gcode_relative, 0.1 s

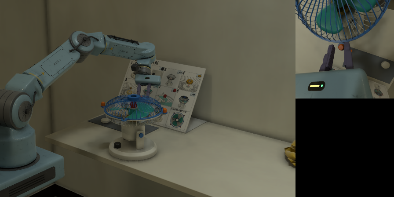R 641 -68 192, -55 -29 -78, -47 88 1, 26. Camera -748 -1129 735, 77 56 -30, 60 -80 2

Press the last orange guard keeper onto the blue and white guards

G91 G1 X1.5 Y1.2 Z4.7
